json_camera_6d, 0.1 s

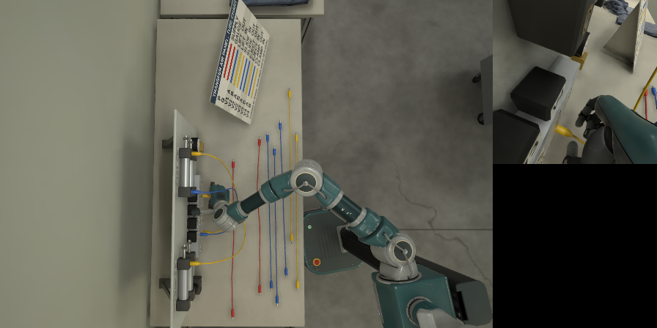R -149 138 1242, -34 25 91, 3 -96 27, 12, tips 17 28 106, 17 67 108, 7 43 70, -10 40 60, -21 38 57. Camera 1320, 0 -7 -100
{"arm": {"position": [-0.149, 0.138, 1.242], "rotation": [-0.939, -0.124, -0.321, 0.034, -0.961, 0.274], "gripper": 0.012, "thumb": [0.017, 0.028, 0.106], "index": [0.017, 0.067, 0.108], "middle": [0.007, 0.043, 0.070], "ring": [-0.010, 0.040, 0.060], "little": [-0.021, 0.038, 0.057]}}

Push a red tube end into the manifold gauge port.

{"arm": {"position": [-0.124, 0.160, 1.213], "rotation": [-0.939, -0.086, -0.332, -0.006, -0.963, 0.268], "gripper": 0.013, "thumb": [0.017, 0.027, 0.106], "index": [0.018, 0.067, 0.108], "middle": [0.007, 0.044, 0.073], "ring": [-0.010, 0.041, 0.064], "little": [-0.020, 0.038, 0.058]}}
